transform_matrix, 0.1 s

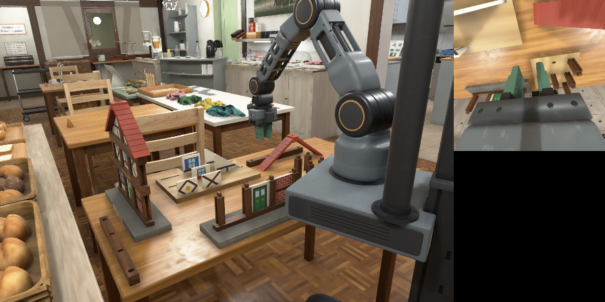R 462 -160 167, -5 2 -100, -32 -95 0, 26. Base. Camera -157 840 521, 59 -74 -33, -79 -61 -4
matrix: 0.945 -0.323 -0.047 0.462 -0.323 -0.946 0.015 -0.160 -0.049 0.001 -0.999 0.167; gripper: 0.026
base: 0.000 0.000 0.000

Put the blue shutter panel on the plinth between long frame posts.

matrix: 0.997 -0.071 -0.022 0.504 -0.071 -0.997 0.007 -0.140 -0.022 -0.006 -1.000 0.164
base: 0.000 0.000 0.001
